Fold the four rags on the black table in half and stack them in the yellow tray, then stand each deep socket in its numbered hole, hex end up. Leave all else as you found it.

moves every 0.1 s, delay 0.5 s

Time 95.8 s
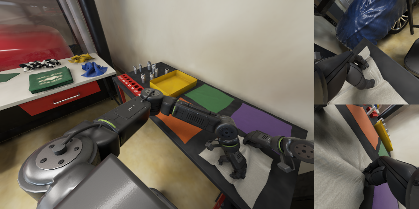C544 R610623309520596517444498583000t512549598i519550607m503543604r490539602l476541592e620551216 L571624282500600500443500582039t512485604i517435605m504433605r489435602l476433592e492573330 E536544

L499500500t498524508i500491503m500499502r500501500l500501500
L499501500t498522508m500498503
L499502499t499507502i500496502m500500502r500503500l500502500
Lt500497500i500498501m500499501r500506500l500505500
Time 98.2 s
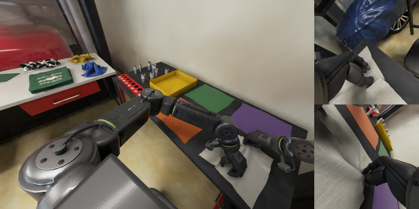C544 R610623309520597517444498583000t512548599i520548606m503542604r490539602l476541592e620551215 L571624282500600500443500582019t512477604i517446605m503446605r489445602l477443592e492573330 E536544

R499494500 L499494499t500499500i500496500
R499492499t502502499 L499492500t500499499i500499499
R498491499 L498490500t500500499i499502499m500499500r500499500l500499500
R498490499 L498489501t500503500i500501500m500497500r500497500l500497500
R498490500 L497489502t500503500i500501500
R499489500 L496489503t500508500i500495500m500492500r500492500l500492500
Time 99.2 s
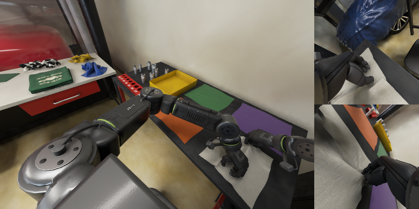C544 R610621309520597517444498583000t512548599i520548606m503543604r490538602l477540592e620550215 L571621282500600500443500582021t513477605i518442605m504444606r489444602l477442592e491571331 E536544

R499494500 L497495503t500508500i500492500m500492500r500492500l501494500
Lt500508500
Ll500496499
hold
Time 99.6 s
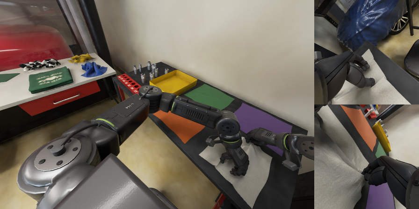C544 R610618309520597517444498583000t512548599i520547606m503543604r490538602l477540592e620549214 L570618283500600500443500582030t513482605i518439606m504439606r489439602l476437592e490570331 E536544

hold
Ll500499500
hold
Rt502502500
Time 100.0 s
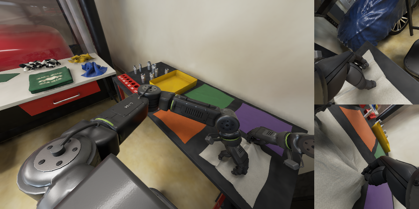C544 R610616309520597517444498583000t512548599i520547606m503543604r490538602l477540592e620548214 L569616284500600500443500582047t512490605i518431606m504431606r489430602l477430592e489569332 E536544

Rt501495502i497493497m500502500r499505500l498505500
Rt501483505i498503499m500508501r499511501l498513501
Rt501474506i498510500m500512501r499518500l500516500
Rt501471506i498510499m500510501r500513500l500513500
Rt500477504i499508500m500511501r501507499l501506499
R498499499t500492501r501505500l501505499
Ri500501500
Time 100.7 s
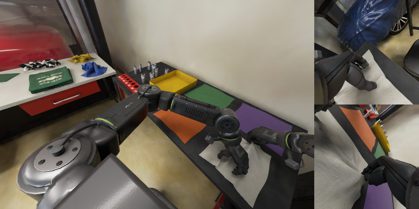C544 R610616309520597517444498583000t512548599i520548606m503543605r490539602l477541592e620548214 L569616284500600500443500582050t512492605i518430606m504430606r489429602l477427592e489569332 E536544

Rt500501500r500503500
hold
Rl500501500
hold
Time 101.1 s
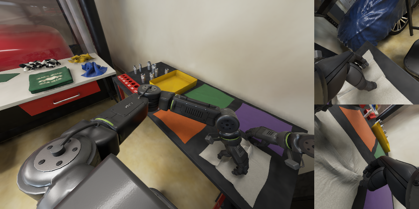C544 R610616309520597517444498583021t513522604i518557606m503555605r489555602l476557592e620548214 L569616284500600500443500582050t512492605i518430606m504430606r489429602l477427592e489569332 E536544

hold
R499498499 L498499502t500498500i500501500m500501500r500501500l500501500
R500495498499500501500 L497498506500499499500t501491499i500504499m500503499r500503500l500503500
R500492495 L496497511500498499500t500499500i500500499m500501500l500503500
R501489493498499502500 L496496516500497499500t501489498i500506499m500504499r500505500l500505500
R500488489 L497496521499496500500t500499500i500502500m500502500r500502500l500502500
R500488487498498502500t500501500i500499500m500499500r500499500l500499500 L498496525499495500500t500495500i500503501r500505500l500505500
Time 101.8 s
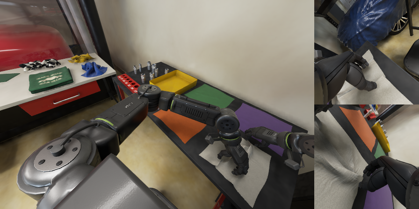C544 R610616309520597517444498583025t513520605i518558606m503559606r490559602l477560592e620548214 L569616284500600500443500582050t512492605i518430606m504430606r489429602l477427592e489569332 E536544

R499491484497498503500 L501497527t500486498i500508500m500505500r500504500l500504500
R498494482496498505500t500502500r500498500l500498500 L503497527500496499500t499497500i500505500r500505500l500505500
R497497478495498506500i500498500m500498500 L505498525i500504500m500505500r500504500l500504500
R497500476495498506500i500499500m500499500r500498500l500498500e501501486 L506499522t500503501i500503500m500504500r500505500l500504500e502497500
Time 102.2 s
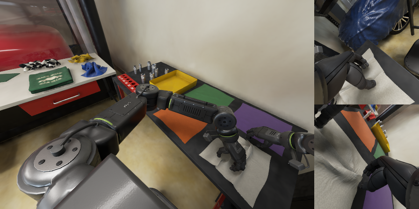C544 R610614307519597516444498583025t513520605i518558606m503559606r489559602l477560592e620548212 L568615288500600500441500581039t513485604i518434605m504433605r489433602l477432592e487569333 E536544

R496502473495497506500t500506498i500496499m500498499 L508500520m500504500
R495503473495497506500t500502500i500498500m500498500r500498500l500498500 L510500520500500500500t501495499m500501500r500504500l500504500
R495504472495497506500t500507498i500496499m500497499 L511501521t500499500m500501500l500502500
R494504472495498506500t500499500i500499500m500498500r500498500l500498500 L511501521t500497500i500504500m500504500r500504500l500505500
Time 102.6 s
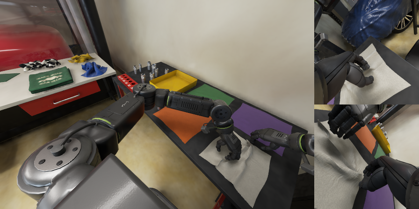C544 R610611302515598513442498581023t513521605i518557606m503558606r490557602l477559592e620548208 L569614296501600499438501578026t513477603i518440605m504438605r489438602l477437592e485569334 E536544

R494505472494497506500t500504499i500498499r500498500l500498500 L511503521
R494507473494497507500t501513496i500493498m500496499 L510504520t500497500i500504500m500504500r500503500
R494512476t500499500i500501500m501500500 L510509518t500499500i500501500m499500500
R495517479t501509497i500495499m500497499 L509512516t501487496i499506498m500503499
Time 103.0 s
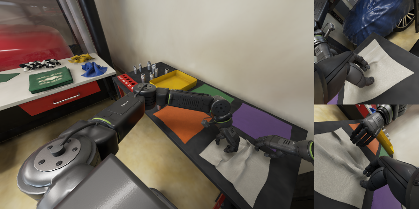C544 R609612294508599508440499580017t513525604i518554605m503555605r490555602l477557592e621548203 L572615303501600499437501578023t513478604i518443605m504441605r489443602l477441592e485569334 E536544

R496519484t499492503i500503502m500501501 L506515512t500499500i499500500m499500500
R497519489t500503500i500498500m500498500 L504515507t501489497i500506498m500503499
R497516494t499493502i500503501m500501500 L502514504t499505502i501498501m500501501
R497513497m500501500 L501511502t500496499i500502500m500502500
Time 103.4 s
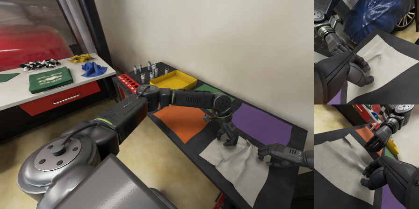C544 R607614285501600502438499578005t513533602i518549604m503552605r490553602l477555592e621550197 L576616309500600499437501578017t513476604i518447605m504445605r489447602l477445592e488569332 E536544

R498508499 L500507501t501486495i500507498m500504499
R498504499t500497501e501499504 Lt499504501i500498501m500500501
Ri500501500 Lm500499501
hold
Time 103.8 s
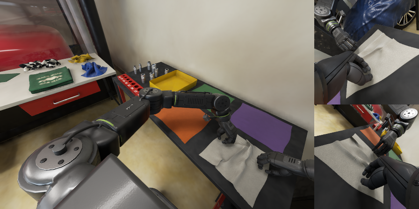C544 R606620280500600501437499578007t513531603i518550605m503552605r490553602l477555592e620553193 L578620313501600499437501578007t514468602i517451604m503447604r489447602l477445592e491572331 E536544

hold
hold
hold
hold
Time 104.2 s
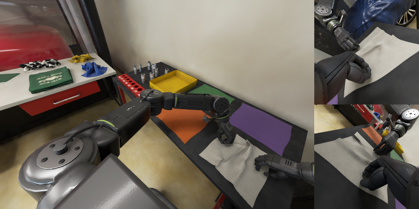C544 R606623280500600501437499578013t512526604i518552605m503553605r490553602l477555592e620554193 L578623314501600499437501578003t513465602i518451604m503449605r489447602l477445592e492573330 E536544

R499500500 L499500500
R499501500 L499501500
hold
R499502500 L499502499
hold
R499502500 L498502499
R499501499 L498501500
R500501498 L497502501
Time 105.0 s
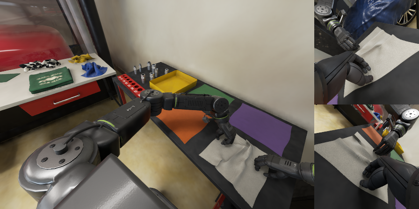C544 R606623280500600501437499578014t513526605i518553605m503553605r490553602l477555592e620554194 L578623314501600499437501578013t512473604i518448605m503447606r489447602l477445592e492574330 E536544

R501502496 L496502503t501501501
R502501495 L495501504
R503501495 L495501505
R503500494 L494501506
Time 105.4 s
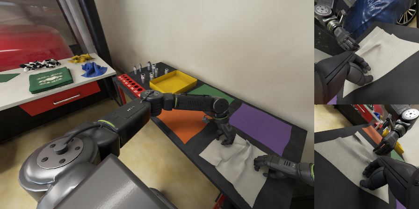C544 R606624280500600501437499578014t513526605i518553605m503553605r490553602l477555592e620554194 L578624314501600499437501578013t512473604i518448605m503448605r489447602l477445592e492574330 E536544

R504501494t501496501 L494502506t501504500i500501499
R504501494t500495501 L494502506t501505501m501501499
R504501494t500495501i500498500 L494501506
R504501494t500495501 L494501506m500503499
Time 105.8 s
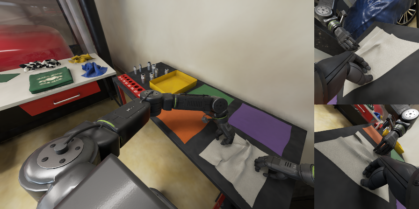C544 R607624279500600501437499578011t512529604i518553605m503553605r490553602l477555592e620554194 L578624314501600499437501578013t512472604i518446606m503447606r489447602l477445592e492574330 E536544

R504501493t500495501i500496499 L494501506t500505501
R504501493t500496501i500494499 L495502505t500506501
R504501493t500499500i500493499 L495502505t500507501m500500501
R504501494t500502500i499493499 L495501505
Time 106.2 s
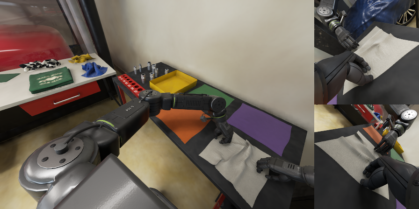C544 R608624278500600501437499578013t513528604i518555606m503553605r490553602l477555592e620554192 L577624316501600499437502578013t513473604i518448605m504446605r489447602l477445592e491574330 E536544

R504501494i499493498 L494501505t499508501
Ri499493498 Lt499503501m500501500
R502501497i500493498 L496502503t500498500
Lt500496500m500504499
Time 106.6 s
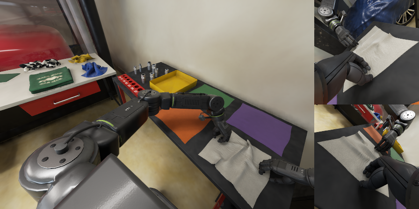C544 R609624276499600501437499578018t513523605i518556606m503553605r490553602l477555592e620555190 L576624317501600499437501578011t513471604i518447605m503448605r489447602l477445592e489574331 E536544

Ri500498499
Lm500506498
Ri500499500
Rt499497500i500500501 Lm501506498
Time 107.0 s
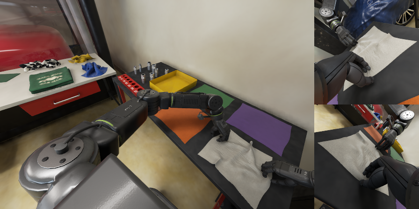C544 R610624275499600501437499578012t513527605i517550605m503553605r490553602l477555592e620555189 L575624318501600499437502578020t513478605i518447605m503444606r489447602l477445592e488574331 E536544

R499497500i500501500 L499498501m501504499
R500494500t499497500i500502500 L500495501m501500500
R501488501i501502500 L501489502t500501500i500500501m500498501
R501483502t500501500i500502501 L502484502
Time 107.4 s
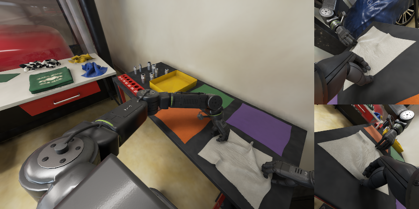C544 R611624274500600501437499578010t513528604i517549604m503553605r490553602l477555592e620555189 L574624319501600499437502578015t513474605i518447605m503446606r489447602l477445592e488574332 E536544

R503480506499500500500 L506480502501500500500m499498501
R505479511i500501500 L511479502
R507483516 L518483503502500499500
R508487520 L522488503503500497500
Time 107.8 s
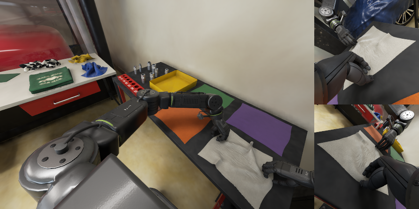C544 R611624274500600501437499578014t512525604i517550605m503553605r490553602l477555592e620555188 L574624319501600499437501578013t513474605i518447605m504450604r489447602l477445592e488574331 E536544

R509492522 L525493504503500496500
R509495523 L526496503503500495500
R510496524 L527497503503500495500
R509498524 L527498503504499495500
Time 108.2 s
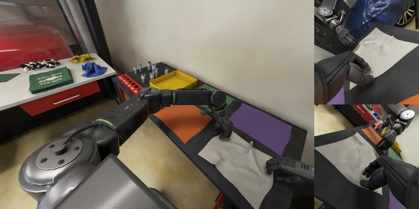C544 R612618276500600500437500578014t513526604i518552605m503553605r490553602l477555592e620553189 L577618320501600500437501578014t513474605i518447606m503448605r489447602l477445592e490572331 E536544

R509499524 L527499504504499495500
R509501523 L526501504505500494500
R508506521e500503526 L523507503
R507512518e499505524 L520513503e525499478
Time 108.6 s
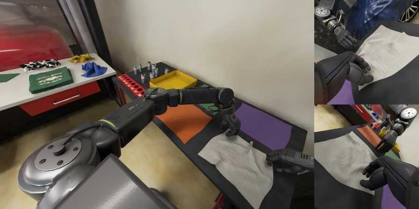C544 R615615283499600500437500578014t513526604i518552605m503553605r490553602l477555592e620553195 L585616321504600502437501578014t513474605i518447606m503448605r489447602l477445592e497570328 E536544

R505517512e499507519 L513517502e521500481
R502518507 L507518501e515501485
R500516503 L502516500
R499512501 L500513499
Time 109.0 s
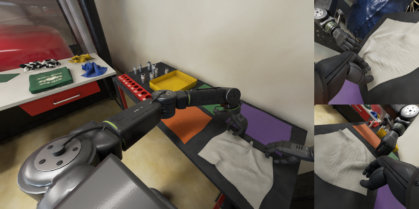C544 R618616291499600500437500578014t513526604i518552605m503553605r490553602l477555592e621553203 L594616322509599506437501577014t513474605i518447606m503448605r489447602l477445592e504569323 E536544

R499508500
R499504499
hold
hold
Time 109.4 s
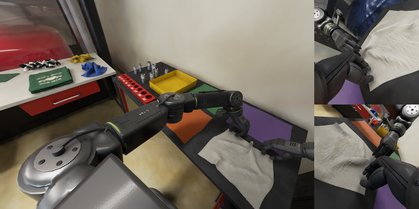C544 R620620295499600500437500578014t513526604i518552605m503553605r490553602l477555592e620555209 L598621323511599508437501578014t513474605i518447606m503448605r489447602l477445592e511569318 E536544

hold
L498500500i500500499
hold
R499500500
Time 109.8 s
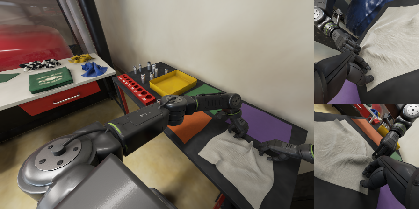C544 R620623295499600500437500578014t513526604i518552605m503553605r490553602l477555592e620556210 L599624323511599508437501578014t513474605i518447606m503448605r489447602l477445592e512570316 E536544

L498501499
R499501500
hold
R499501500
R499501500 Li500500501
R499502500 L498501500
R500502498 L497501501
R501502497 L496501503
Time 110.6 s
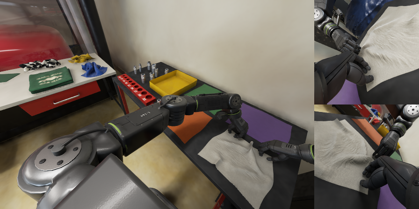C544 R620624295500600500437500578014t513526604i518552605m503553605r490553602l477555592e620556210 L599624323511599508437501578014t513474605i518447605m503448605r489447602l477445592e512570316 E536544

R502502495 L495501504
R503502494 L494502505
R503502494m500498500 L494502505i500502499
R504502494t500498501m500497500 L493502506i500504499
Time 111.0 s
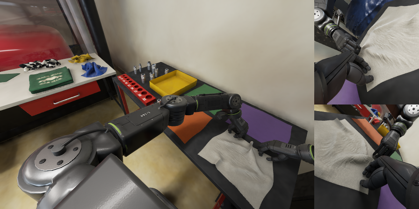C544 R621624295500600500437500578014t513526604i518552605m503553605r490553602l477555592e620557210 L599624323511599508437501578014t513474605i518448606m503448605r489447602l477445592e512570316 E536544

R504502494m500496500 L493502506i500506498
R504502493t500497501 L493502506i500508498
R504502493m500495499 L494502506i500509498
R504502493m500494499 L494502506i500508498
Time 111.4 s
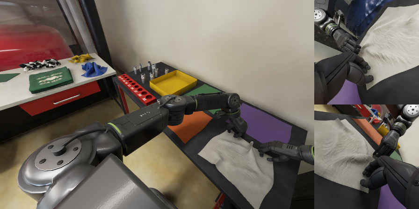C544 R621624294499600500437499578013t513527604i518552605m503555605r490553602l477555592e620557210 L598624324511599508437501578016t513474605i518443607m503448605r489447602l477445592e512570317 E536544

R504502493 L494502506i500508498
R504502493t500496500 L494501506
R504502493 L494501506
R504502493 L494501506
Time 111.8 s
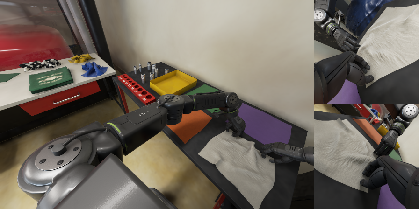C544 R622624293499600501437499578014t512527605i518552605m503555606r490553602l477555592e621557208 L597624326512599508437501578016t513474605i518444606m503448605r489447602l477445592e511570318 E536544

R504501494t500496501 L494502506
R504502494m501498499 L494502506t500502500i500503500
Rm501498499 Li499503500
Lt500502500
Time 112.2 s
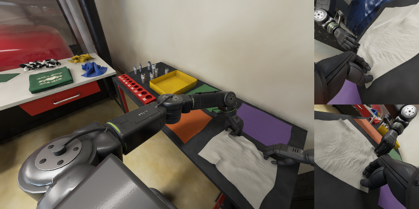C544 R624624291499600501437499578012t513527604i518552605m503551605r490553602l477555592e621557207 L596624327511599508437501578012t513473604i518449605m503448605r489447602l477445592e510571318 E536544

Lt500501500
Rt500495501m500499499 Lt500499500
Lt500499500i500505498
Rt500494501m500500499
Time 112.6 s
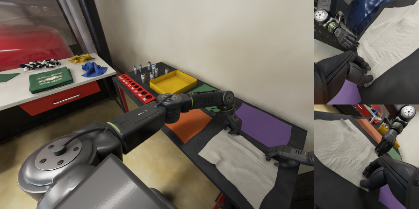C544 R625624289499600501437499578013t513526604i518552605m504551605r490553602l477555592e621557206 L595624329511599508437501578013t513474604i518448605m503448605r489447602l477445592e509571319 E536544

Rm499500500 Li500505498
Rm499502501 L497502501
Rt500493502
Rm500501501 Li500501500
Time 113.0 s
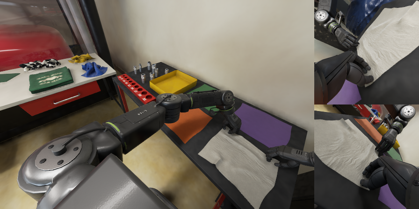C544 R626624289499600500437499578011t513528604i518552605m504551605r490553602l477555592e621558206 L594624329511599507437501578015t513474604i517447606m503448605r489447602l477445592e509571320 E536544

Rt500493502i500500501 Lt500502501i500498501
R499499499m500501501 L498499499i500497501
R499496499501500499500t500492501 L497495499500500499500t500503501i500496501
R498491500502500498500t500492501 L496490497
